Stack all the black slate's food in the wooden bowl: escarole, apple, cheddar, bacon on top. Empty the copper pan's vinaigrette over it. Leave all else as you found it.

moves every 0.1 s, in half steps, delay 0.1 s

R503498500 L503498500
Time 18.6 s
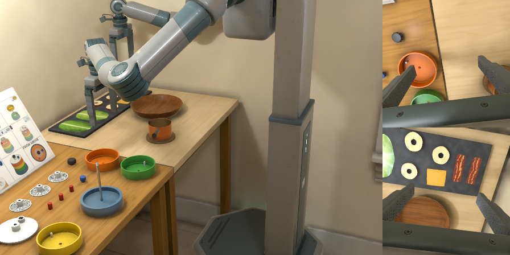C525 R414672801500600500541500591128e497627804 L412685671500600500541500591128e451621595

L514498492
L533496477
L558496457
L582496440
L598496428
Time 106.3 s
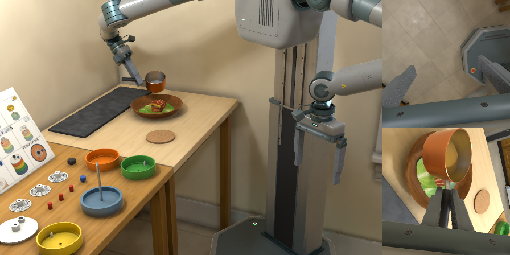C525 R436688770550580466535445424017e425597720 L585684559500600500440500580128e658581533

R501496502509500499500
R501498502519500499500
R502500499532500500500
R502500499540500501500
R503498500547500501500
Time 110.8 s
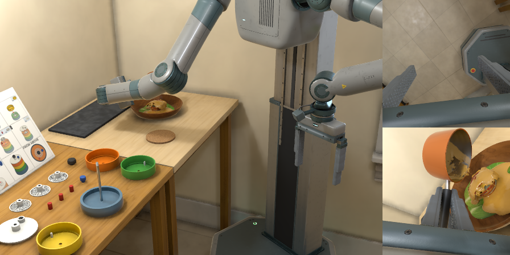C525 R437691762542525587532586460017e477642663 L585684559500600500440500580128e659581533

hold
hold
hold
hold
hold
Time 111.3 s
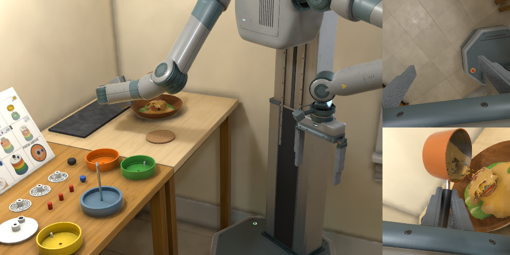C525 R437691762542525587532586460017e476642663 L585684559500600500440500580128e659581533

hold
hold
hold
hold
hold
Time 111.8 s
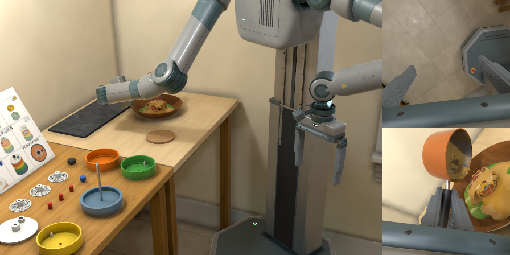C525 R437691762542525587532586460017e476642663 L585684559500600500440500580128e659581533

hold
hold
hold
hold
hold
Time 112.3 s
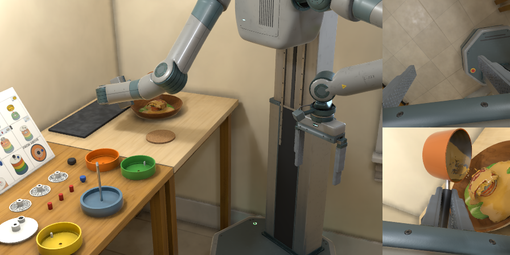C525 R437691762542525587532586460017e476642663 L585684559500600500440500580128e659581533

hold
hold
hold
R502500506492500499500
R501500509480500497500
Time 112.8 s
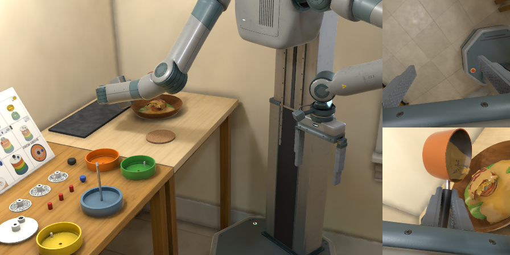C525 R437691762542526587532585459017e476642663 L585684559500600500440500580128e659581533

R500500514466500497500
R500500514458500496500e455448478
R499500516452500495500
R499500516449500494500
R499502516448500493500
